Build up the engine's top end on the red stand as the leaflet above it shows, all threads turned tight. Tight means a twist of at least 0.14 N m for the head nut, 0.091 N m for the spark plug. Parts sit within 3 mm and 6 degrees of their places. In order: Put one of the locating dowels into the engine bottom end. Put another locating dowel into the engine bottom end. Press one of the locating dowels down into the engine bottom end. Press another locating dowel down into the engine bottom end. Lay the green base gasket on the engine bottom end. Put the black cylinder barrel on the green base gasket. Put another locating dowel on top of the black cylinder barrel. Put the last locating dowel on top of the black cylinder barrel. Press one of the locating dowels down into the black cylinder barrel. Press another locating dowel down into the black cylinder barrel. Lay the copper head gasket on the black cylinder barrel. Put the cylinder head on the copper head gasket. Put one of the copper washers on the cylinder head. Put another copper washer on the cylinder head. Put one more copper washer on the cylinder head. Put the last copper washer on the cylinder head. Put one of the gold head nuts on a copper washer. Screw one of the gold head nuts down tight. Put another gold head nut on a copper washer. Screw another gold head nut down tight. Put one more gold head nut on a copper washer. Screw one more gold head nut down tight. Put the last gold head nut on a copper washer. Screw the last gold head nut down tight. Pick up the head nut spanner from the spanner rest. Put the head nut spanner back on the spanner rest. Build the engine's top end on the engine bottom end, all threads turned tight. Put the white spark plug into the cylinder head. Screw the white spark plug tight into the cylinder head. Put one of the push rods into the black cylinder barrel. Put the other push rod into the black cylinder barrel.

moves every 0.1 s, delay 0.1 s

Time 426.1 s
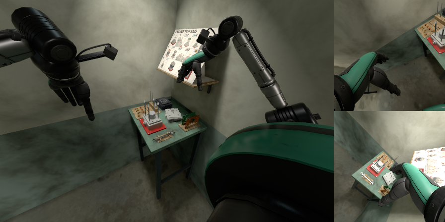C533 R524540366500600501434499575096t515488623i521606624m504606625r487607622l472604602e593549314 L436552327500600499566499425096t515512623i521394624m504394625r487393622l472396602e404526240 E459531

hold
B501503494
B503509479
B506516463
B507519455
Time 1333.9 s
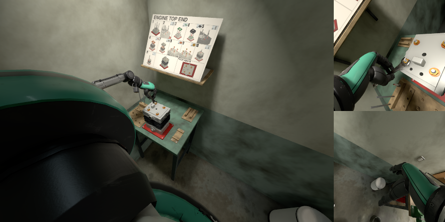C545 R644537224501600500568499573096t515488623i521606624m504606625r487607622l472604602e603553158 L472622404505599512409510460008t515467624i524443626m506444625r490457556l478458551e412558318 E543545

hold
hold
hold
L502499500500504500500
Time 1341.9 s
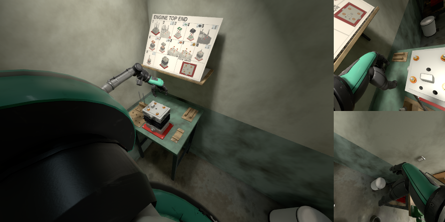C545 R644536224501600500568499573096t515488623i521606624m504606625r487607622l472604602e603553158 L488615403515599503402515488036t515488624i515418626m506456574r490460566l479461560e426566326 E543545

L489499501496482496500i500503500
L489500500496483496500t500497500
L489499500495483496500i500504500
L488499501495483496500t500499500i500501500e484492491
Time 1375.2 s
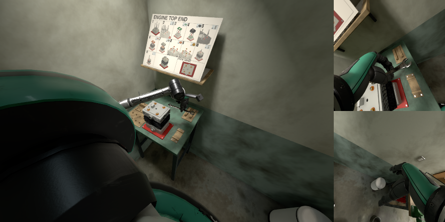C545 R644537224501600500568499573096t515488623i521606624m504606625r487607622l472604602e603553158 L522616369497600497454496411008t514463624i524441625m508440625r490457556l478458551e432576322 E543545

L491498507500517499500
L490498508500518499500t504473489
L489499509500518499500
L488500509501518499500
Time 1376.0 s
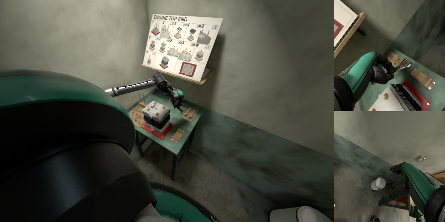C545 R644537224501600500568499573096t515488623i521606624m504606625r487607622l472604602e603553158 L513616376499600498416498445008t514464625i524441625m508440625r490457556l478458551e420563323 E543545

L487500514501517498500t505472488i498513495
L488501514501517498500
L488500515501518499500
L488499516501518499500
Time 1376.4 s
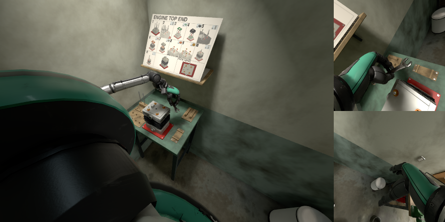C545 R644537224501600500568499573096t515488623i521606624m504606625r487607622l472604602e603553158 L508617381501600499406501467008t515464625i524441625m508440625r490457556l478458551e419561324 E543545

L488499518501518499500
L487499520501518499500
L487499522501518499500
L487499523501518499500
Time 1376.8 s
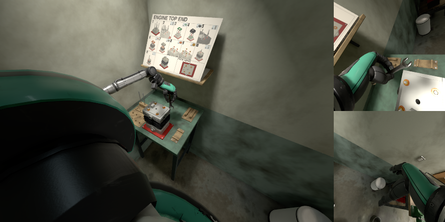C545 R644537224501600500568499573096t515488623i521606624m504606625r487607622l472604602e603553158 L503616389503600499400503492008t515464625i524441625m508440625r490457556l478458551e425565325 E543545

L488499524501519499500
L488499525501518499500
L490501523501516499500
L493506515501510500500m497515492
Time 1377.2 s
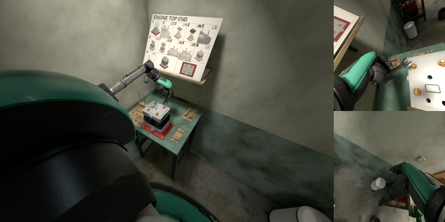C545 R644537224501600500568499573096t515488623i521606624m504606625r487607622l472604602e603553158 L498616399505600499402505517008t515464625i524441625m508441625r490457556l478458551e437566331 E543545

L496510506501505500500
L498510501
L499507499m501512494
L499503499500500501500
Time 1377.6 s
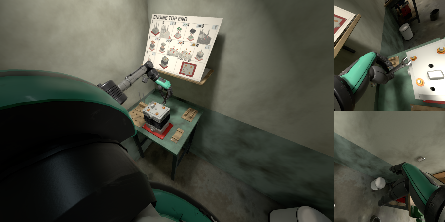C545 R644537224501600500568499573096t515488623i521606624m504606625r487607622l472604602e603553158 L497620402506600499403506525008t515464625i524441625m504442624r490457556l478458551e445565334 E543545

L499501500
L500500501500500500500
hold
hold
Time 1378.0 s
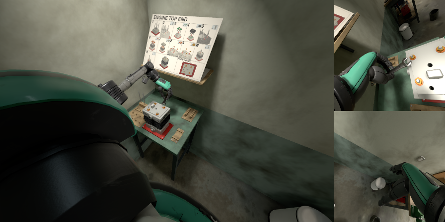C545 R644537224501600500568499573096t515488623i521606624m504606625r487607622l472604602e603553158 L497620402505600499403505525008t515464625i524441625m507441625r490457556l478458551e446565334 E543545

hold
L499500499500498502500
L498501498500496503500
L497502497500495504500
L497502496500495504500
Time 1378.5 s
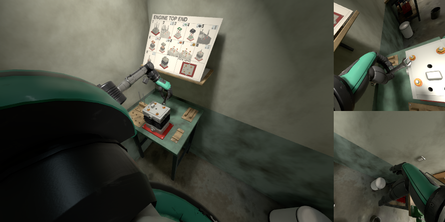C545 R644537224501600500568499573096t515488623i521606624m504606625r487607622l472604602e603553158 L496621401502600499402502521008t515464625i524441625m507441625r490457556l478458551e445565334 E543545

L499501495
L500500494
L501499494
L501500495
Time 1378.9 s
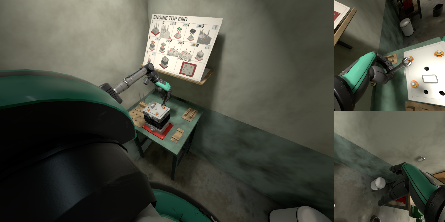C545 R644537224501600500568499573096t515488623i521606624m504606625r487607622l472604602e603553158 L496621399499600499402499518008t515464625i524441625m507441625r490457556l478458551e441566332 E543545

L500500495
L500500495
L500499496
L500499497
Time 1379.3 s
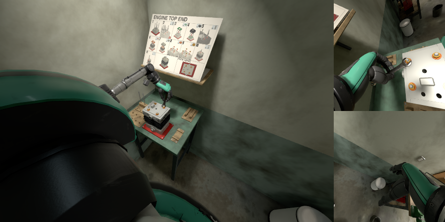C545 R644537224501600500568499573096t515488623i521606624m504606625r487607622l472604602e603553158 L496622397499600499402499518008t515464625i524441625m507441625r490457556l478458551e438567331 E543545

hold
hold
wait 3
L502500499500502500500
L504499499500505500500
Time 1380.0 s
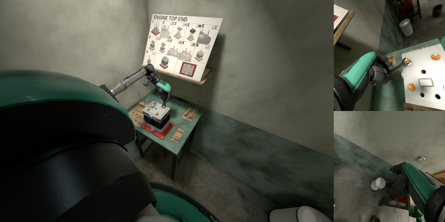C545 R644537224501600500568499573096t515488623i521606624m504606625r487607622l472604602e603553158 L496621397499600499402499518008t515464625i524441625m507441625r490457556l478458551e438567331 E543545

L504499499500507500500
L504499499500507500500
L504500499500505500500
hold
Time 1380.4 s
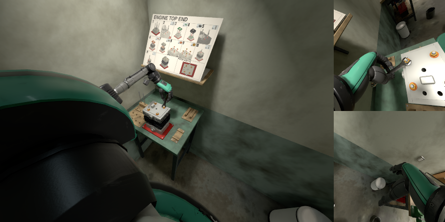C545 R644536224501600500568499573096t515488623i521606624m504606625r487607622l472604602e603553158 L497621397499600499404499527008t516464625i524441625m507442624r490457556l478458551e441567332 E543545

L503499499t502471487
hold
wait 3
L501499499500497500500
L499499500500493500500
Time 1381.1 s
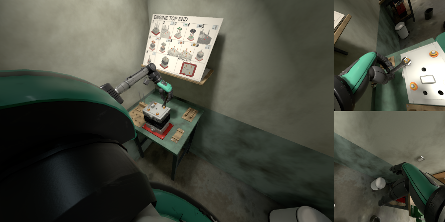C545 R644536224501600500568499573096t515488623i521606624m504606625r487607622l472604602e603553158 L497621397499600499404499527008t516465625i524441625m507442624r490457556l478458551e442567332 E543545

L497499500500491500500
L496499500500492500500
L497499500500495500500
hold
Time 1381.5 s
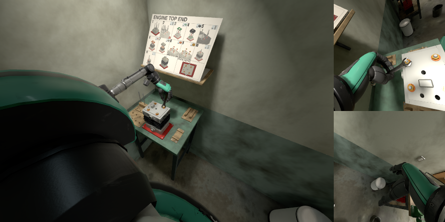C545 R644537224501600500568499573096t515488623i521606624m504606625r487607622l472604602e603553158 L496621397499600499401499516008t515464625i524441625m507441625r490457556l478458551e438567331 E543545

L500500500
hold
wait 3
L500500501
L500500502
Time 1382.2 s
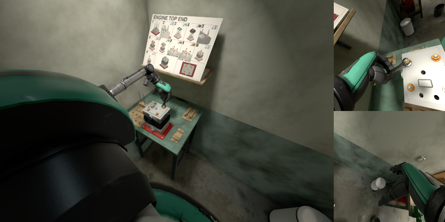C545 R644537224501600500568499573096t515488623i521606624m504606625r487607622l472604602e603553158 L496621397499600499401499516008t515464625i524441625m507441625r490457556l478458551e437567330 E543545

L499499504
L499499506
L499498508
L499496509
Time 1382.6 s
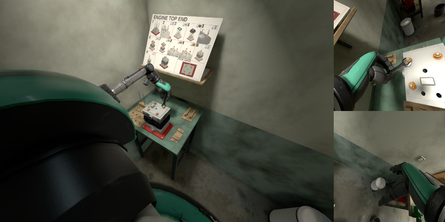C545 R644537224501600500568499573096t515488623i521606624m504606625r487607622l472604602e603553158 L495621399499600499401499516008t515464625i524441625m507441625r490457556l478458551e439567331 E543545

L499492509500499500500
L501489507500498500500
L504489502500495500500
L509490497501490500500
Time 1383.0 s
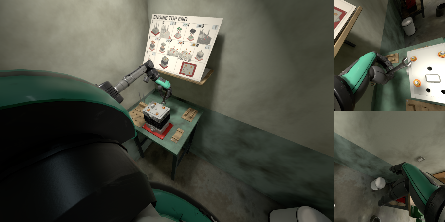C545 R644537224501600500568499573096t515488623i521606624m504606625r487607622l472604602e603553158 L496618402499600499401499514008t515464625i524441625m507441625r490457556l478458551e442565333 E543545

L514495492501485500500
L518500488500482500500e478502491
L520502486500480500500
L520503486500480499500
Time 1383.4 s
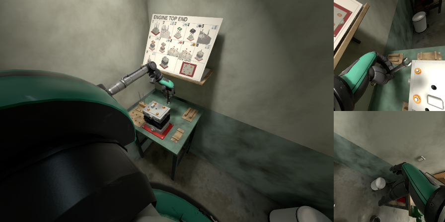C545 R644536224501600500568499573096t515488623i521606624m504606625r487607622l472604602e603553158 L502617399498600499400498492008t515464625i524441625m507441625r490457556l478458551e435566330 E543545

L520503487500480499500
L520504488500479499500
L519504489500479500500m499511495
L518505490500480500500
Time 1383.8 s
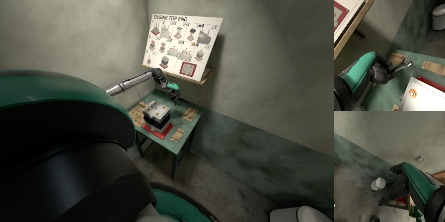C545 R644536224501600500568499573096t515488623i521606624m504606625r487607622l472604602e603553158 L510618393499600499407499463008t515464625i524441625m507441625r490457556l478458551e429566327 E543545

L518505491500480500500
L518505491500479499500
L519505491500479499500
L518506490500480500500
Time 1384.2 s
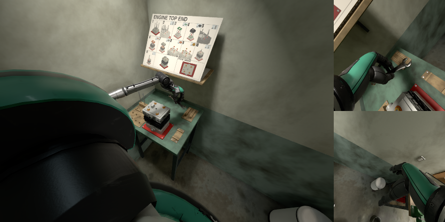C545 R644536224501600500568499573096t515488623i521606624m504606625r487607622l472604602e603553158 L517621390499600499421499438008t515464625i524441625m507441625r490457556l478458551e430568327 E543545

L517506491500480500500
L514505491500479500500
L511506491500479500500
L509507491500479500500
